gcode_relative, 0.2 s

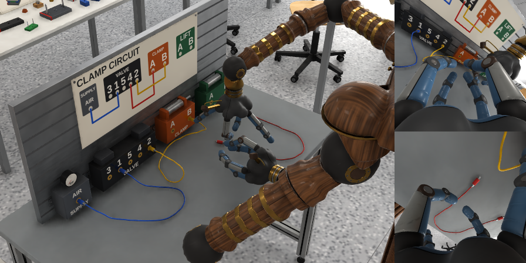R 657 -147 78, 0 -4 -100, 24 -97 4, 23, tips 0 -22 163, 146 0 157, 0 21 162, -146 0 158. L 563 16 146, 100 -2 -4, 4 -17 98, 31, tips 0 25 179, 25 0 179, 0 -25 179, -25 0 179. Base. Camera -217 1160 1286, 50 -62 -61, -78 -63 0

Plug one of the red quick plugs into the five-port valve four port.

T1 G91 G1 X-0.8 Y2.4 Z-19.3 A1.5 B-0.3 C5.4 S23.4
T2 G91 G1 X0.0 Y0.0 Z0.0 A0.0 B0.0 C0.0 S30.8
